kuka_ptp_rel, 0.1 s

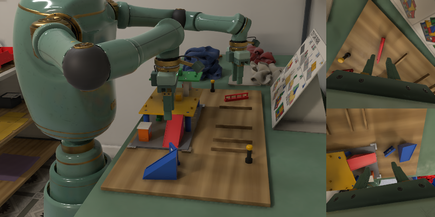R joints 98 59 -87 130 -126 111 33, 390 -232 952, -1 0 -100, 3 -100 0, 60. L joints 89 32 -80 73 116 -111 -81, 598 218 899, 0 0 -100, 39 -92 0, 32. Torso joints 278. Base. Camera 523 -1142 1338, -15 91 -38, 99 15 -4

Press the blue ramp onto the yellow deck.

R: PTP_REL {A1 -0.57, A2 3.91, A3 -0.68, A4 -0.67, A5 -0.21, A6 -1.34, A7 -4.33}
